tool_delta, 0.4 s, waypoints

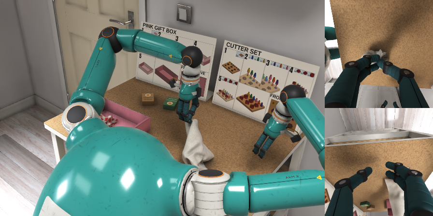R 342 772 979, -19 97 16, -66 -1 -75, 30, tips 0 -24 145, 12 23 147, -12 23 147. L 95 719 1089, 0 100 0, 63 0 78, 0, tips 0 4 142, 12 -6 145, -12 -6 145. Base. Camera 897, 0 53 85, 100 0 0

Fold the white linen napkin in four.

R500500500500500500501t500500500i500500500m500500500 L531498534500500500500t500491495i500508497m500509496
